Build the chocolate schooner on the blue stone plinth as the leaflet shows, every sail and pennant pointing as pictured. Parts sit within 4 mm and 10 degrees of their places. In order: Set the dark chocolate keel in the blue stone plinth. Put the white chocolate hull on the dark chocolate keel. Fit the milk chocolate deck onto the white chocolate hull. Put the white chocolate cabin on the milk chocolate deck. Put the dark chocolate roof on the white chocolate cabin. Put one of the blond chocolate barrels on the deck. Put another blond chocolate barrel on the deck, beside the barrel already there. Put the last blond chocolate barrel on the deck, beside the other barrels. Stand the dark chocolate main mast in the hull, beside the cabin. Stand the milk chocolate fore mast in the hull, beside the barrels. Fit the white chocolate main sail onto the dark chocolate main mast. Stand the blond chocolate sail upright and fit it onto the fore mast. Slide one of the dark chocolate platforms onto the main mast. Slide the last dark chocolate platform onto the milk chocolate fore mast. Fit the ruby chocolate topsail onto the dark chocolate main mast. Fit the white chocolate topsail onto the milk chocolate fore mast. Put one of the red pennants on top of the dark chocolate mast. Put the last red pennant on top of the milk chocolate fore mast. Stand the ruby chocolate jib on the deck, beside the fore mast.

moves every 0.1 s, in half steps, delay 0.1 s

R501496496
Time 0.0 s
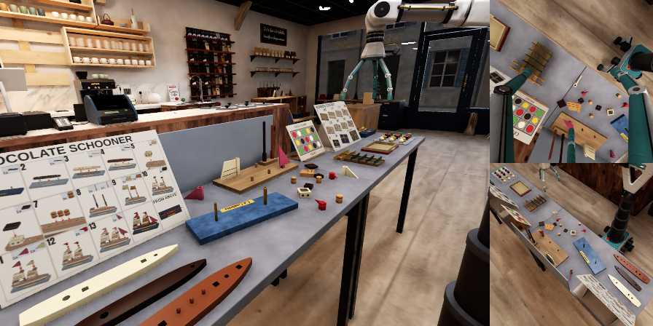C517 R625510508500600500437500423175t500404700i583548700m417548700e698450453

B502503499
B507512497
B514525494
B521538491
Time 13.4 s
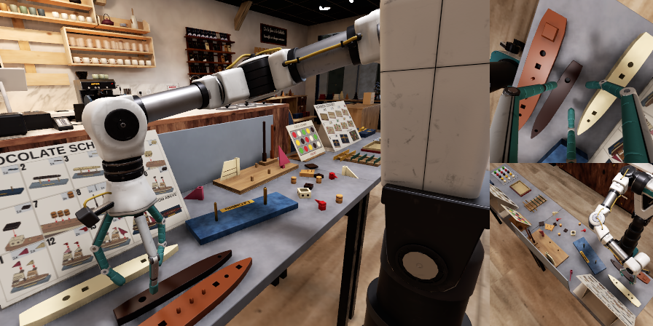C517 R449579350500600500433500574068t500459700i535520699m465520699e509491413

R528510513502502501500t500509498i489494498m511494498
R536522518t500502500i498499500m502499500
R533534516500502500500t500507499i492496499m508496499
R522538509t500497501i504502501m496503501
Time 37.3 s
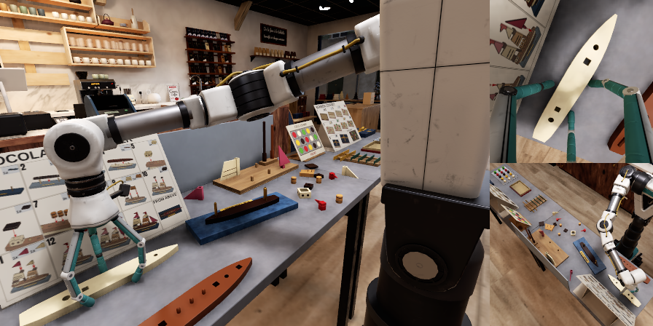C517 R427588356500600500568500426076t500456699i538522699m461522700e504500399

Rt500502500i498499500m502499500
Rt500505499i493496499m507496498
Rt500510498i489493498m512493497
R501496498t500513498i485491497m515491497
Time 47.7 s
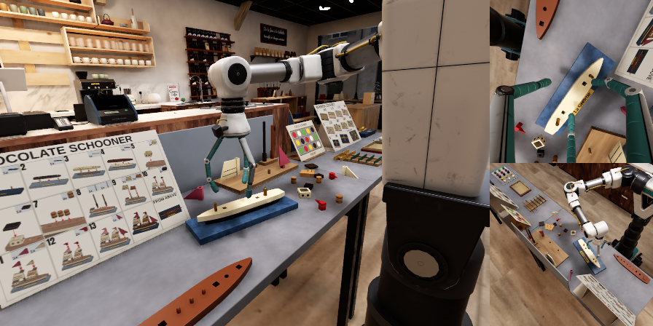C517 R490559404500600501440499580095t500446700i546527700m454527699e560482453

R453496364500490500500
R456504364498488499500
R455516365498488499500
R457524366499488502500
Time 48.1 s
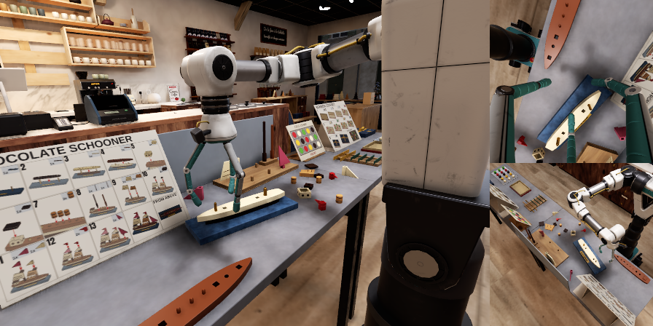C517 R482559381500600501435499576095t500446700i546527700m454527699e540485443

R457536369499490502500
R458542372499490502500
R459548377500492500500
R461548386500492500500
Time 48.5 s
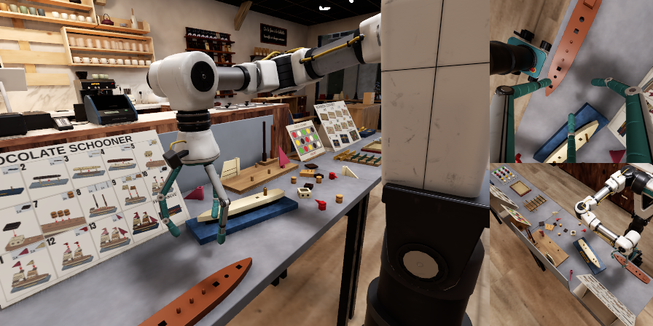C517 R474565359500600500431500572095t500446700i546527700m454527699e523490430

R468546404
R475540423499496502500
R484536447499496502500
R492536467
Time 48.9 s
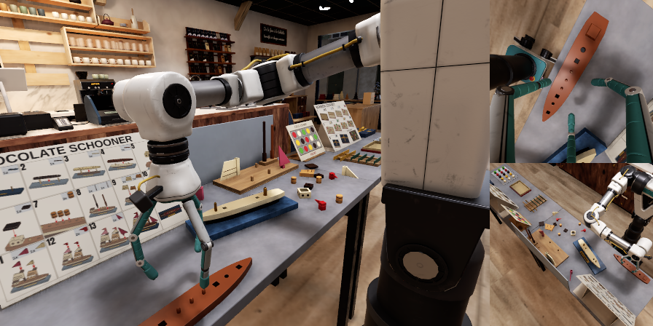C517 R469573343501600501429500570095t500446700i546527700m454527699e514495418

R496532483
R497524493
R499514497
hold
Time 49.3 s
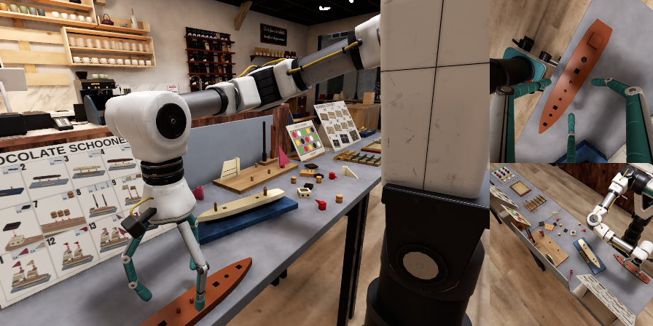C517 R468578341500600500428500569095t500446700i546527700m454527699e513497416

R502502497
hold
hold
R499508497
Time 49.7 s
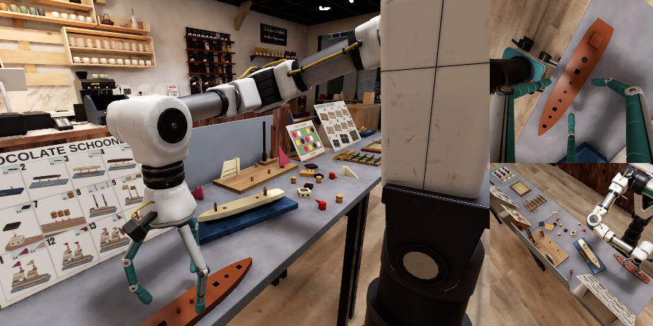C517 R468579341500600500428500569095t500446700i546527700m454527699e514498416

R499520497
R498534499
R497540498499500502500
R497536498
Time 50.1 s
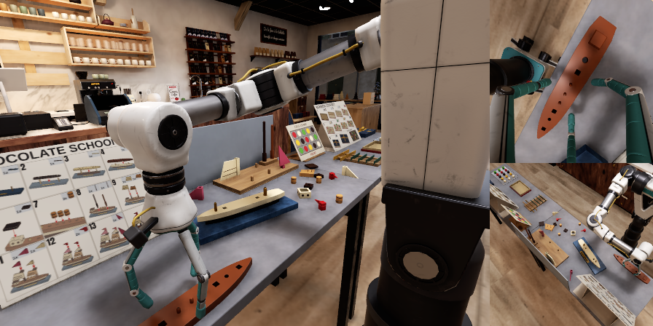C517 R468583341500600500428500569095t500446700i546527700m454527699e514500415

R499528497
hold
R499506497
hold
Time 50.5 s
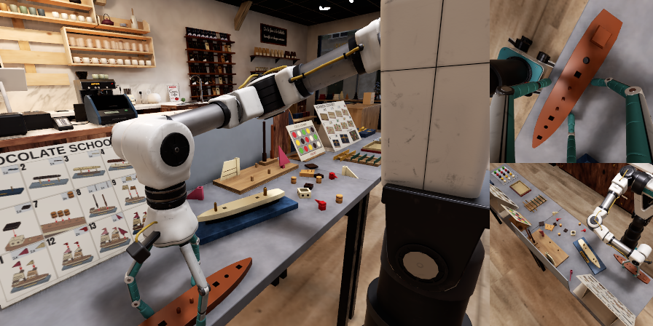C517 R468588340500600500428500569095t500446700i546527700m454527699e515502415

hold
hold
Rt500503500i498498500m503498500
Rt500508500i493495500m507496500
Rt500512500i490494500m510494500
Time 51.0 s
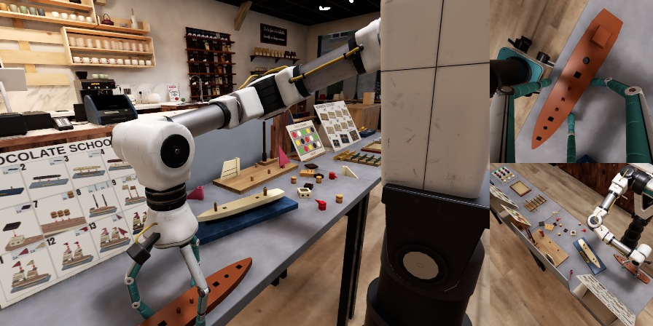C517 R468588340500600500428500569088t500449700i544525700m457525699e515502415

Rt500502500i497498500m503498500
Rt500506499i492495499m509495499
Rt500510498i488492498m513492498
Rt500512499i486491498m514491498
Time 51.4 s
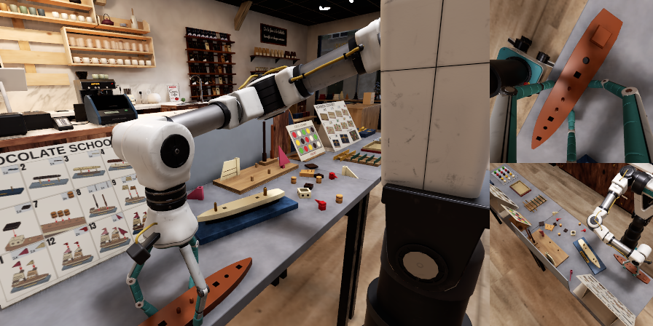C517 R467588340500600500428500569072t500455699i536522699m465522699e515502415

R499488497t500515498i488491498m511490498
R500476496t500515498i491490498
R499462497t500514498i493490498m507490498
R500454496t500513499i495490499m506489499
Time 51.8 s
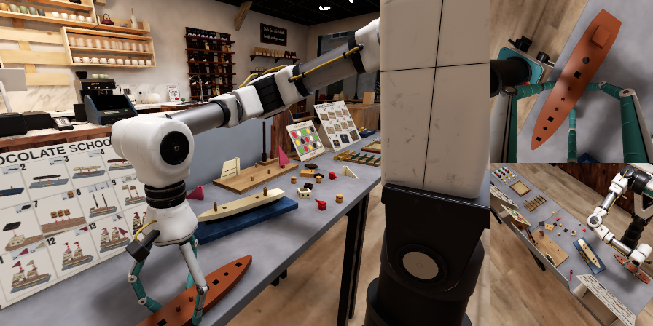C517 R467585340499600500428500569067t500456699i531521699m468521699e514500415

R501456498
R501466498i497490499m504489499
R501478498t500513498
Ri497491498m503490498
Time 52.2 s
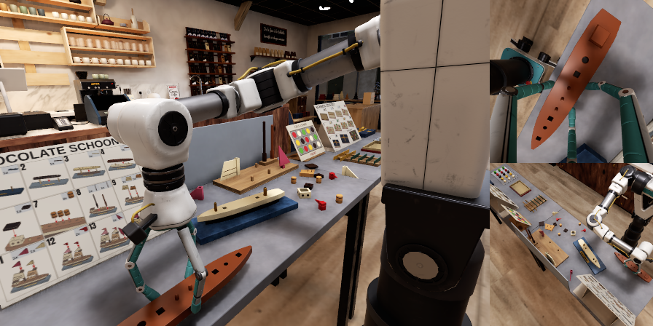C517 R467579340499600500428500569068t500455700i532520699m468520699e514497416

Rt500514498i497491498
Rt500515498i497490498m504489498
hold
R499494497
R501482498500506500500i497490499
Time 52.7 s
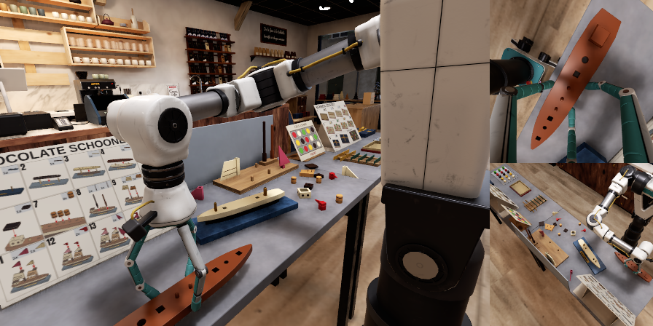C517 R468579340499600500428500569068t500454699i532520699m468520699e514497416

R502466501500516500500i498489499m503489499
R508446514500538500500
R512438529500562500500
R521444553500582500500
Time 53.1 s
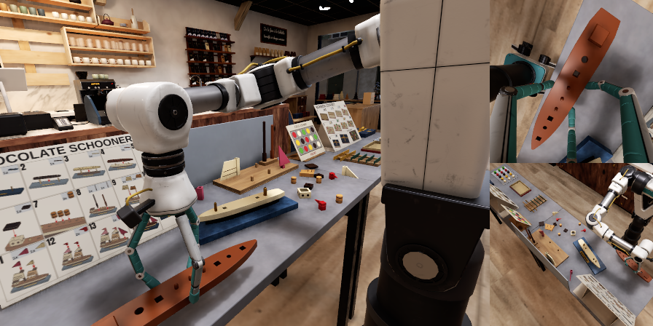C517 R468572343499600500442500581068t500454699i533519699m468519699e515495419

R529458570500592500500
R534474581500596500500
R535482583498598499500
R534488581499600497500
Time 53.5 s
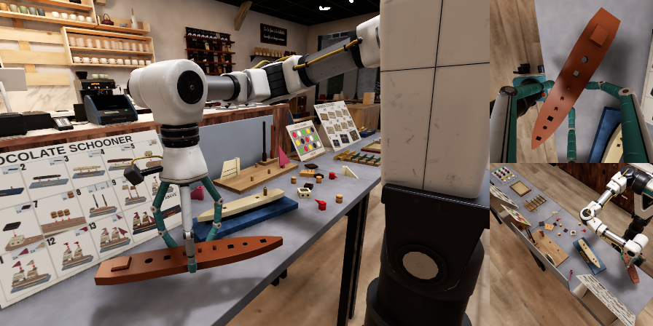C517 R474567356499600500493500600068t500454699i533519699m468519699e524494429

R533488580499600497500
R532488577501598498500
R531488574500598500500e570516542
R530490573500598500500
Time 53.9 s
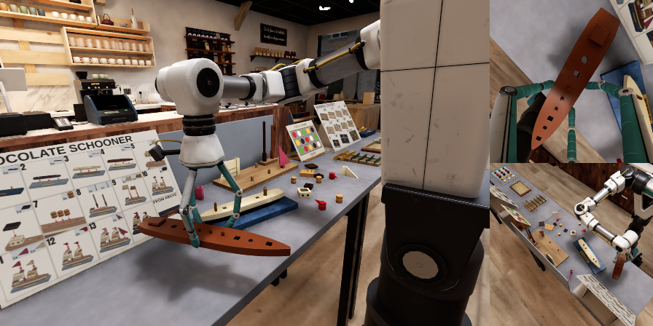C517 R479565370500600499550501587068t500454699i533519699m468519699e536496438

R530490573501600498500
R528490572501600498500
R531488571501600498500
R530488573502598501500
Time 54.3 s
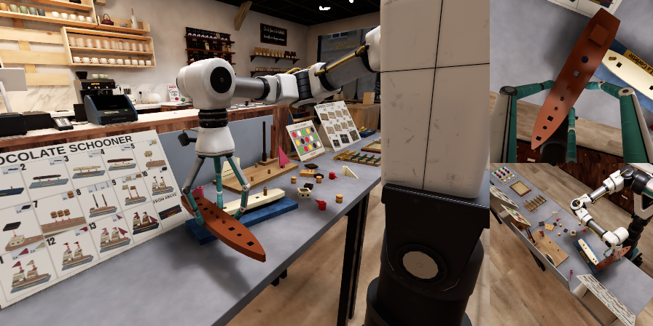C517 R484564382500600499590500544068t500454699i533519699m468519699e548498444

R531488574502598501500
R532488577500598500500
R534488578501598498500
R535488583501598498500
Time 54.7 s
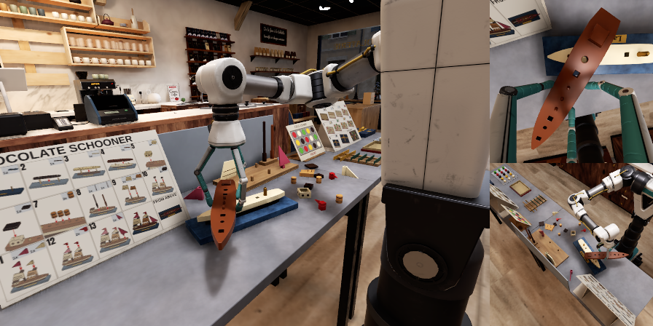C517 R490563396499600499599500487068t500454699i533519699m468519699e561499449

R534488585501598498500
R534488585502592501500
R533488582502582501500
R528490568503564499500
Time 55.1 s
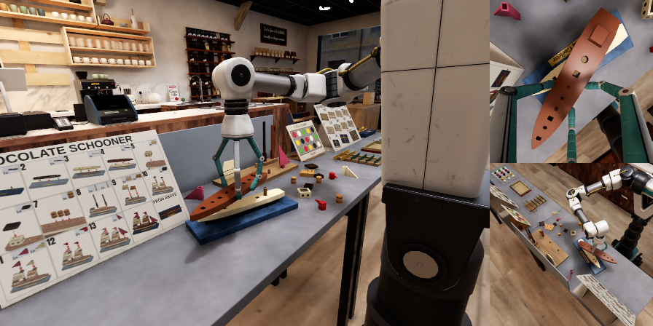C517 R495561411499600500577500437068t500454699i533519699m468519699e574498452

R524496553501550498500
R514504535501536498500
R509512523502528501500
R504516509502518501500
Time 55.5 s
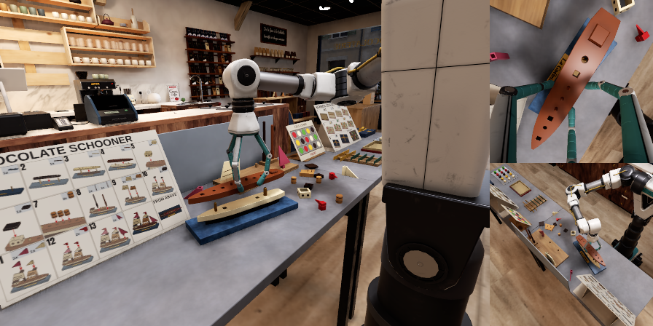C517 R499562419500600500559500419068t500454699i533519699m468519699e580498452

R503516502502512501500
R501510498
hold
hold
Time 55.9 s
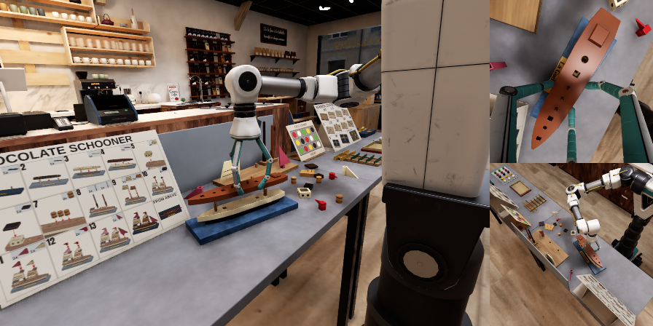C517 R499565420500600500554500416068t500454699i533519699m468519699e581499452

hold
R500496496501500498500i489494498m510493498
R502500494502502497500
R503504492
R502506494i494493498m508492498
R502506494t500511499i498495499m504493499
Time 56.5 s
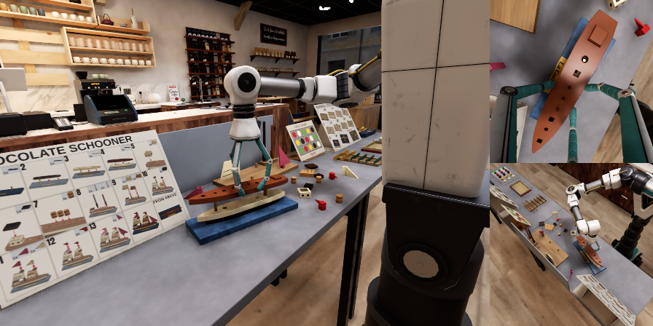C517 R499566419501600501554500416064t500455699i528520699m470522699e580500452

R500506496t500508499i501496499m501495499
R499504497t500507500i503497500m499496500
R499504497t500506500i503498500m498496500
R499504497t500508500i501496500m501495500
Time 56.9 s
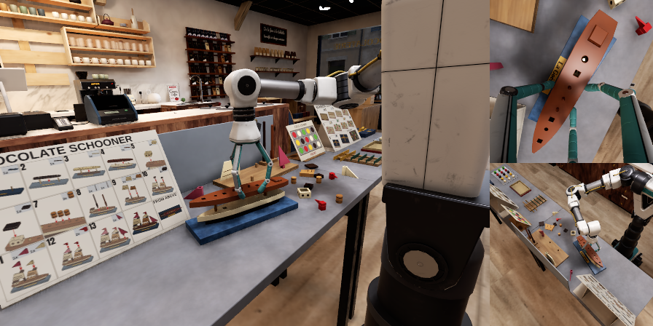C517 R499567419501600501554500416067t500455700i530521699m469522699e580500452

R500506496t500509499i498495499m503493499
R500506496t500510498m504493499
R501504498
R501502498t500509499i499495500
